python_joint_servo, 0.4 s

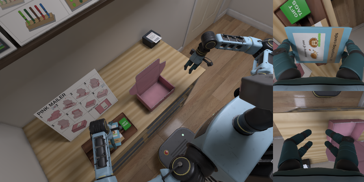R joints 43 76 -38 128 89 -91 -43, 390 -264 1001, 8 17 -98, -1 99 17, 34, tips 19 -25 130, 19 25 131, -19 26 131, -19 -25 131. L joints 48 73 -55 104 77 -88 -1, 440 375 910, 0 1 -100, -87 49 0, 112, tips 18 74 126, 19 -75 125, -19 -75 125, -19 74 126. Torso joints 718. Base. Camera 177 306 1774, 38 -25 -89, -67 -74 -8
right.servo_j([0.755, 1.324, -0.658, 2.228, 1.551, -1.589, -0.757])
right.gripper.move(0.034)
right.move_thumb(0.019, -0.025, 0.130)
right.move_index(0.019, 0.025, 0.131)
right.move_middle(-0.019, 0.026, 0.131)
right.move_ring(-0.019, -0.025, 0.131)
left.servo_j([0.846, 1.275, -0.966, 1.822, 1.353, -1.528, -0.018])
left.gripper.move(0.112)
left.move_thumb(0.018, 0.074, 0.126)
left.move_index(0.019, -0.075, 0.125)
left.move_middle(-0.019, -0.075, 0.125)
left.move_ring(-0.019, 0.074, 0.126)
torso.move(0.718)
base.move(0.000, 0.000, 0.000)

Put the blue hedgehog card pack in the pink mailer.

right.servo_j([0.755, 1.325, -0.658, 2.228, 1.553, -1.588, -0.758])
right.gripper.move(0.035)
right.move_thumb(0.019, -0.025, 0.131)
right.move_index(0.019, 0.026, 0.131)
left.servo_j([0.924, 1.020, -1.035, 1.906, 1.253, -1.646, -0.127])
left.move_thumb(0.018, 0.045, 0.134)
left.move_index(0.019, -0.032, 0.134)
left.move_middle(-0.019, -0.032, 0.134)
left.move_ring(-0.019, 0.034, 0.135)
